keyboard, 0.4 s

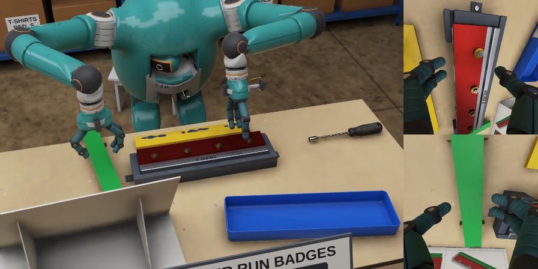R -283 952 1103, 1 100 0, 92 -1 38, 62, tips 0 -40 139, 12 39 140, -12 39 140. L 103 933 1176, 8 94 -33, 22 -34 -91, 80, tips 0 49 146, 12 -48 147, -12 -48 146. Base. Camera 1021, 0 63 78, 100 1 0

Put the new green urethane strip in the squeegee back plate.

R> a1 f34 w3 x1 L> x1
